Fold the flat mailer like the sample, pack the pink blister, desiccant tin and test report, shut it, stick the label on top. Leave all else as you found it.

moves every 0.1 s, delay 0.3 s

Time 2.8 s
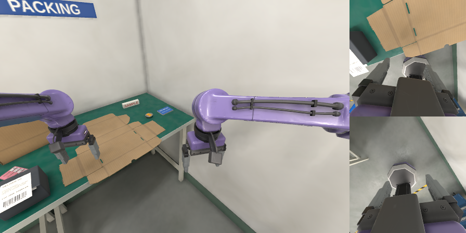C533 R520595320500600500598500520094e596533285 L414601332500600500598500520094e427517255 E489533

hold
R500498500 L500498500
R500494500e500494500 L500494500e500494500
R500488500e500488500 L500488500e500488500
R500481500e500480500 L500481500e500480500
R500474500e500475500 L500474499e500475500
R500467500e499470499 L500468499e500471499
R500464500e499468498 L500464500e500469498
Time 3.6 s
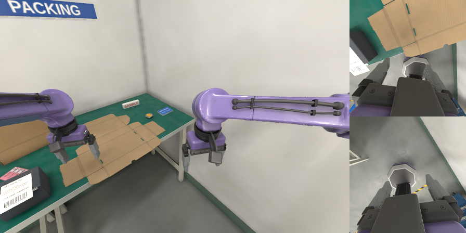C533 R520595320500600500598500520094e596534285 L414601332500600500598500520094e427518254 E489533

R500465499e499468498 L500465500e500469499
R500468499e500469499 L500468500e500470500
R500470500e500470500 L500469500e500470500
R500472500e500471501 L500471500e500470500
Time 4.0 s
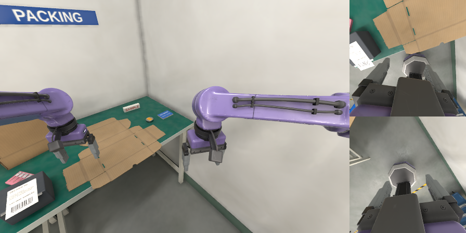C533 R520593320500600500598500520094e596533285 L414600332500600500598500520094e427517254 E489533

R500471500e500470501 L500471500e500470500
R500470500e500470500 L500470500e500470500
R500471500e500470500 L500471500e500470500
R500470500e500470500 L500470500e500470500
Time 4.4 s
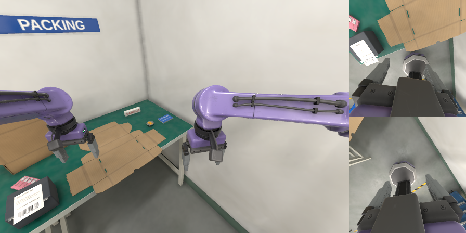C533 R520593320500600500598500520094e596534285 L414600332500600500598500520094e427518254 E489533

R500471500e500470500 L500471500e500470500
R500470500e500470500 L500471500e500470500
R500470500e500470500 L500470500e500470500
R500469500e500470500 L500470500e500470500
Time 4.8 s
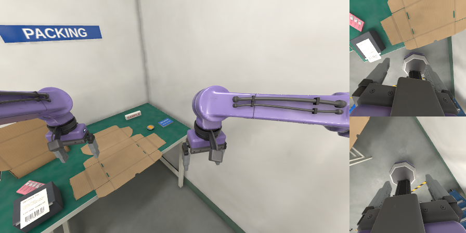C533 R520593320500600500598500520094e596534285 L414600332500600500598500520094e427518254 E489533

R500470500e500470500 L500470500e500470500
R500470499e500470500 L500470500e500470500
R500471499e500471500 L500471500e500470500
R500474500e501472501 L500473500e500471501
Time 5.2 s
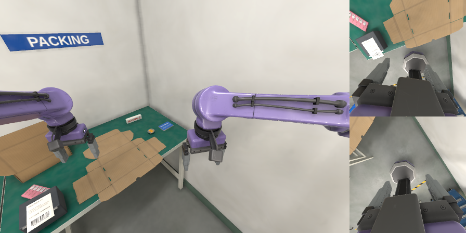C533 R520593320500600500598500520094e596534285 L414600332500600500598500520094e427518254 E489533

R500479500e501475502 L500479500e500473502
R500486500e501482502 L500486500e500481502
hold
hold
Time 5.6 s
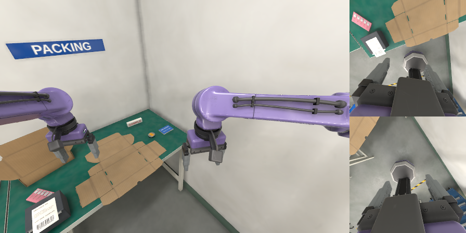C533 R520594320500600500598500520094e596534285 L414600332500600500598500520094e427518254 E489533

hold
hold
E501502
E511518
E527543
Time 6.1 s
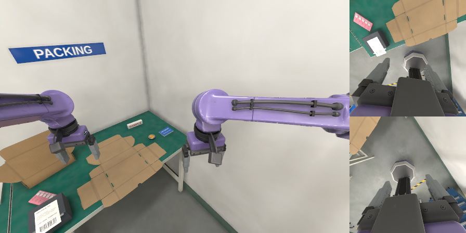C533 R520595320500600500598500520094e596533285 L414602332500600500598500520094e427517255 E489533

E542567
E546574
E535557
hold
hold
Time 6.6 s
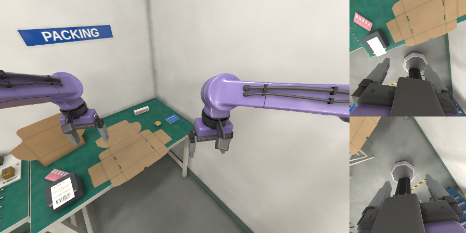C540 R527592319500600500599500512094e601531279 L423599339500600500599500512094e430515261 E493541

hold
hold
hold
hold
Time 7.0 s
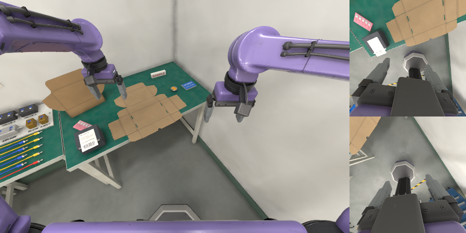C552 R538588317500600500600500500094e606527268 L436595350500600500600500501094e434511271 E500552

hold
B506500500
B518500500
B534500499
B548500498
B558500498
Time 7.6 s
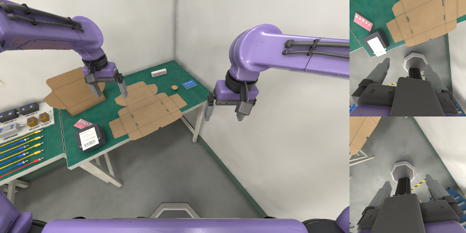C552 R538588318500600500600500500094e606527269 L437595351500600500600500500094e434511272 E500552

B563500498
B563500498
B558500498
L500498497 B549500499
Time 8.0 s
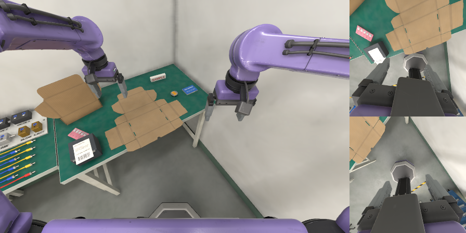C552 R538588317500600500600500500094e606527265 L437595350500600500600500500094e434511268 E500552

B536500499
B521500499
B507500503
B501500513
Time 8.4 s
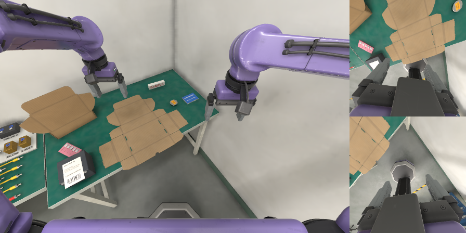C552 R538589317500600499600500500094e606527265 L437595350500600500600500500094e434511269 E500552

B500500528
L498500498 B502500543
R498501504 B502500556
R497501504 L497502503 B503500567
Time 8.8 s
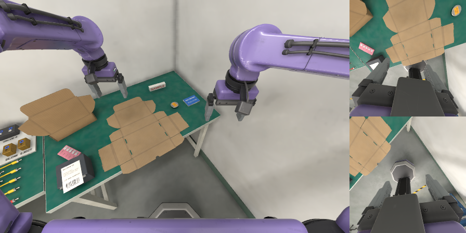C552 R538588317500600500600500500094e606527268 L437595350500600500600500500094e434511273 E500552

L498500500 B504500575
B504500579
B504500580
L499500499 B503500579
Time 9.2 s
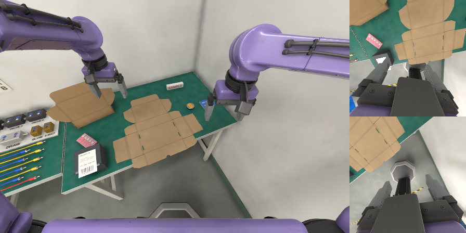C552 R538588317500600500600500500094e607527264 L436595350500600500600500500094e435510272 E500552

B503500575
L500500500 B503500568
B503500558
B502500545
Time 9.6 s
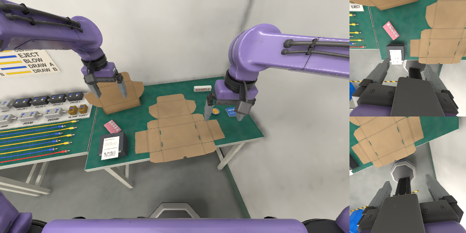C552 R538588317500600500600500500094e607527265 L436595350500600500600500500094e435510273 E500552

L502500500 B502500531
R502500499 B501500516
R503500499 L503499501
hold
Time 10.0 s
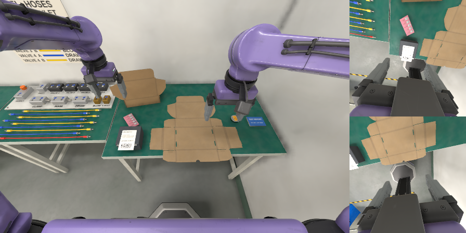C552 R538588317500600500600500500094e606527267 L436595350500600500600500500094e435510272 E500552

L502499500
hold
hold
hold
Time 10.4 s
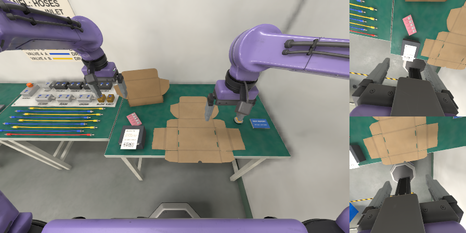C552 R538588317500600500600500500094e606527268 L437595350500600500600500500094e434511272 E500552

hold
R512517515500500500460 L515518507500500500460
R525534530500500500460 L529536514500500500460
R536549544500500500460 L542553521500500500460
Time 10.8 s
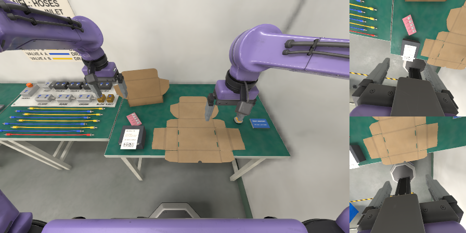C552 R538588317500600500600500500094e606527268 L437595350500600500600500500094e434511271 E500552

R541557551500500500460e513533522 L549561525500500500460
R542559553500500500460e511535523 L550564525500500500463
R541560550500500500476e508535523 L548564522
R539560548e504534523 L545564520
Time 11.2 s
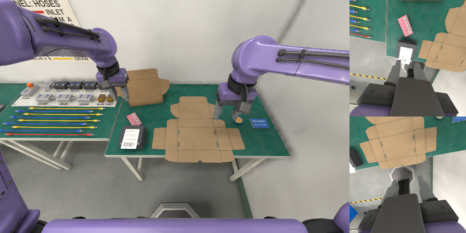C552 R546600328500600500600500500024e609533273 L446607355500600500600500500014e440516280 E500552

R538561546e501533523 L543564519
R537562545e499533523 L541564520
R536563544e496533523 L540565519501501500500
R534564542501501500500e493534524 L539565519
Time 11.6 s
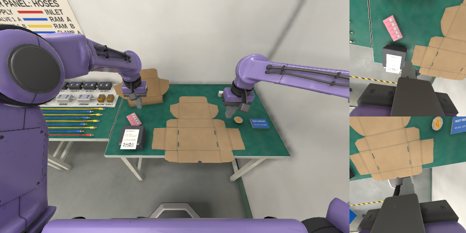C552 R557615341500600499600500500000e610541278 L459624361500600499600500500000e446525289 E500552

R533564540e490535524 L538566518e515561526
R532564539e487537525 L537566518e512566523
R532565539e484540525 L535563516e507569520
R531565540e480544525 L526547512
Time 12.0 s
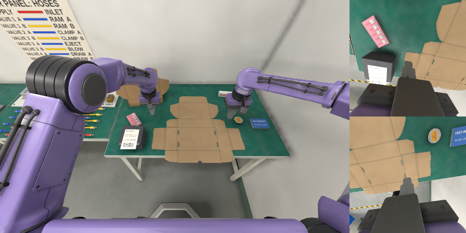C552 R567634354500600499600500500000e609551285 L471644367499600499600501500000e453540298 E500552

R530562538
R522546528
R513527515
L500500500
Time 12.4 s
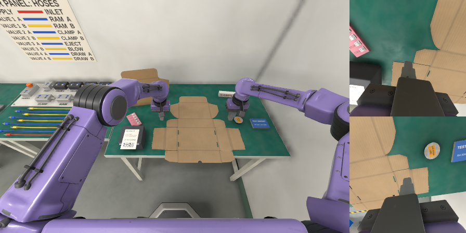C552 R577654366500600499600500499000e604562293 L481661371500600499600500499000e456560305 E500552

hold
hold
R500500501
hold
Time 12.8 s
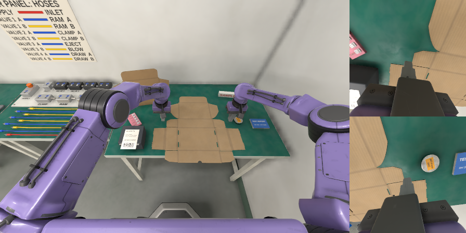C552 R581663371500600499600500499000e599572298 L482663372500600500600500499000e457563305 E500552

hold
R500519500 L501519500
R501536499 L502536499
R502544499 L502545499
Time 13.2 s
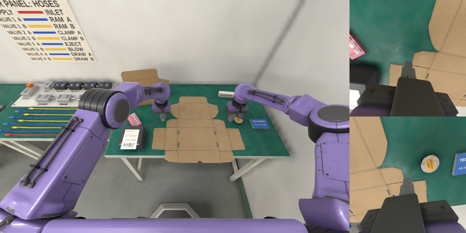C552 R581663371500600500600500499000e599572298 L482663372500600500600500499000e457563305 E500552

R501539500 L502539500
R498525501 L503525500
R495513499 L505513499
R491507499 L508507499
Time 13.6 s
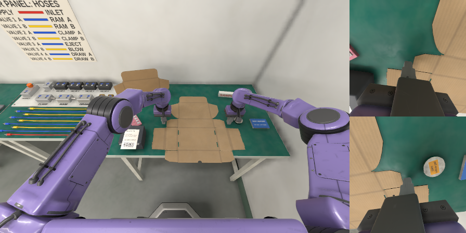C552 R582672371500600499600500499000e597576299 L482672372500600500600500499000e457570306 E500552

R488506500 L512506499
R488503500 L512503499
R489498500e501497499 L512498499
R491489500500500501500e506493497 L509489499
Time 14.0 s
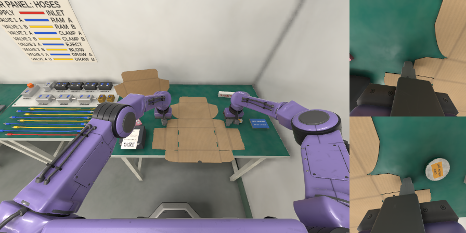C552 R582676372501600500600499499000e595579301 L482675373499600501600501499000e458576307 E500552

R491478500 L509479500
R486467500 L514468500e497476500
R483465500 L517465498
R491482499 L508482498
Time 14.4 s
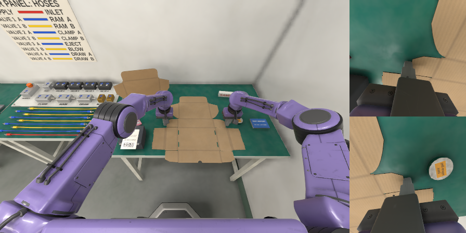C552 R580674371501600500600499499000e595578300 L484674372498600500600502499000e459575305 E500552

R503505500 L497505499
R512529500 L488528499
R514540500 L487539500
R509533500 L491533500
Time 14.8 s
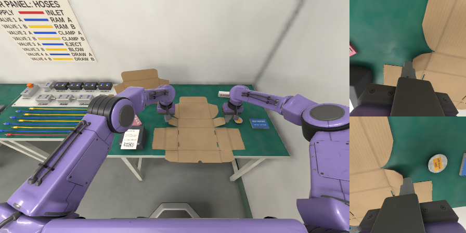C552 R577666372501600500600499499000e597573300 L487666372499600501600501500000e459569306 E500552

R505520499
hold
R500500499 L500503499500500500510
L501502501500500500505
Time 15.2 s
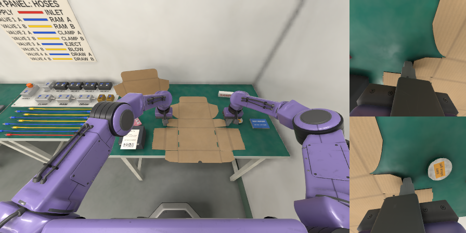C552 R580675371500600500600500500000e595578300 L483675372500600500600500500000e457575306 E500552

hold
hold
hold
R499500500500500503500 L503501501500500497500
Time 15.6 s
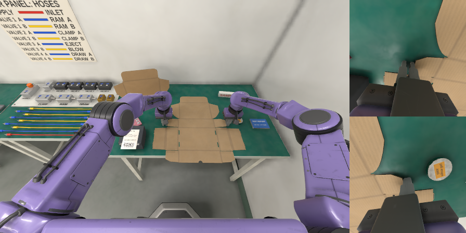C552 R581675371500600500600500500000e595578300 L484675372500600500600500500000e457575306 E500552

R498499500500500506500 L507500501499500493500
R496494500500500512500 L509495501499500488500
R494487500500500517500 L510488501499500483500
R489479500500500520500 L512480501500500480500
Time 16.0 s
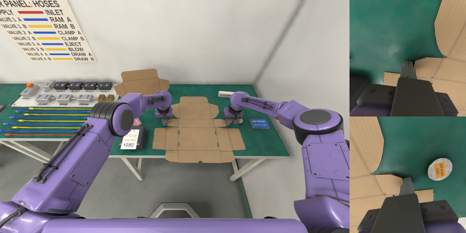C552 R581675371499600500600501500000e595578300 L484675372501600500600499500000e457575306 E500552

R485474500500500520500 L517474500500500479500
R479472500501500517500 L522471500501500483500
R474472500502500512500 L528472499502500487500
R468476501504501507500 L534476500504499493500
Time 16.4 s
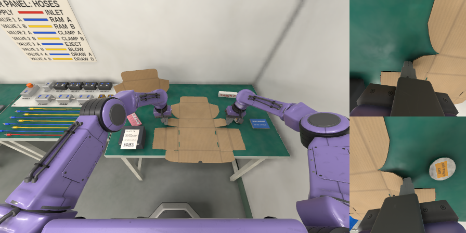C552 R579672371483598500598517499000e599579298 L486672372517599499599483499000e451572307 E500552

R463482501505502501500e504486498 L539481500505498498500
R458490501506502495500 L543490499506498505500
R454499500506502490500 L545499499506498510500
R453511500505501487500 L546512499506499513500e548524489
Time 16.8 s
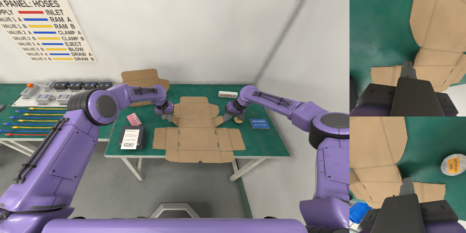C552 R571664371470596502596530499000e603576296 L495664372530595502596470499000e447566308 E500552

R457522500504501487500 L543522500505499513500
R467529500503500488500 L535529500503500512500e535557487
R477530500502500489500 L523531500502500511500e526563486
R488524500 L512524500
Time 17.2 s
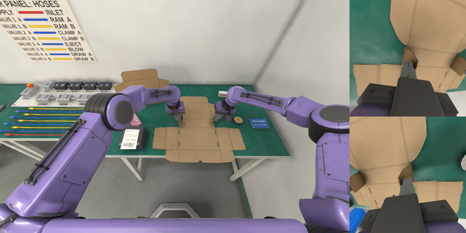C552 R558663372480598509598520499000e600572298 L508663372520598508598480499000e459566306 E500552

R495516500 L503517500
R499508499 L499509500501499502500
L498504500
hold
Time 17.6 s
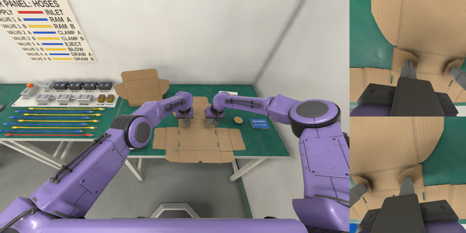C552 R551672371491599510600510499000e590572303 L515672372510599510599490499000e468583301 E500552

R502500500 L497500500
R505489500499500501500 L494490500499500499500e488479508
R511476500499500503500 L489477500499500497500e477461513
R521466499499500504500e525487488 L479467500499500496500e468446515
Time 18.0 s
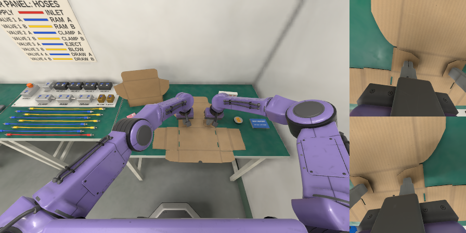C552 R550673372491599511600509499000e589573304 L515673372509599511600491499000e469586301 E500552

R531463497498500504500e530487484 L469462498498501496500
R543471491497499502500 L457469491497501498500
R552480483497499500500 L449479483496501500500
R554489466496499497500 L446489466495500503500
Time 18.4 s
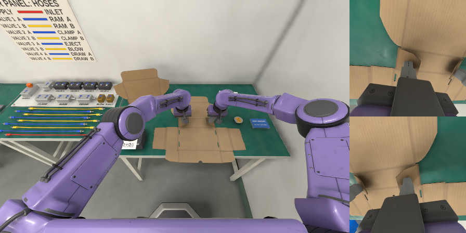C552 R554666371488599510599512499000e592571301 L511667372512599510599488500000e464577304 E500552

R551497448495499495500 L448497448494500505500
R543502431493499494500e543486459 L455502431494500506500
R535505421493500494500e542489455 L462505420494501507500
R526508415495500493500e541494451 L471507415495501507500
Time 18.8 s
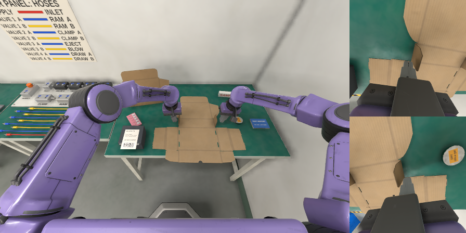C552 R569660365489599507599512499000e603567295 L497660366512599506599488499000e452561306 E500552

R519510415497500493500e537497450 L477510415496500507500
R511512420498500494500e533503451 L484511420498500506500
R506512430499500496500 L488512430498499505500
R502509451 L492509451
